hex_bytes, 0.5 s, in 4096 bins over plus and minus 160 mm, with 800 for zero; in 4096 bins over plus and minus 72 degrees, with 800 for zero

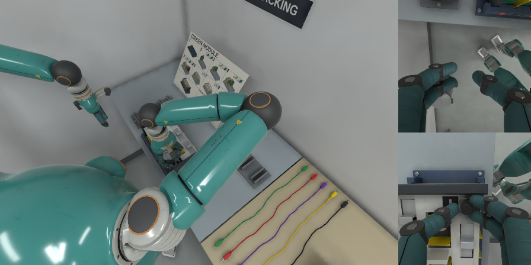R -115 642 284, 14 97 -17, -78 0 -62, 13, tips 0 -16 146, 12 15 147, -12 13 145. L -396 583 433, -1 100 0, 60 0 -80, 20, tips 0 19 146, 12 -18 147, -12 -18 146. Base. Camera 770, -2 84 54, 100 2 0

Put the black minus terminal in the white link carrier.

8E77EA462800800800E0D8008008008008008008007FE80F800800800800800800D7E800800800800800800800800800800800800
